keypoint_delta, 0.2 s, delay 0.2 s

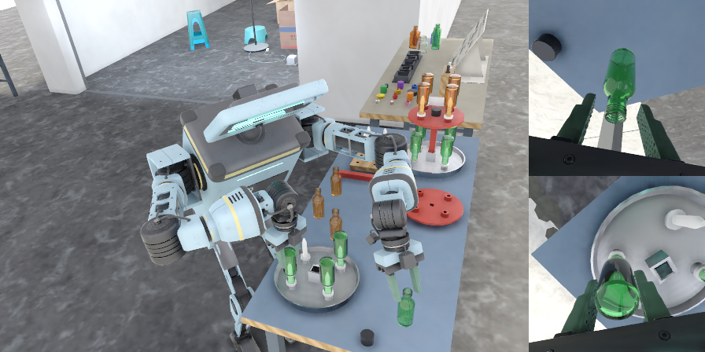R -25 869 914, 0 100 -1, 75 1 66, 41. L 264 886 778, 16 91 -39, 92 1 38, 51. Base. Camera 995, -6 54 84, 99 11 0

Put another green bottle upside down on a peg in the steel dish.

R500505500486500487514500512 L501502499463500485537501516 B500500500
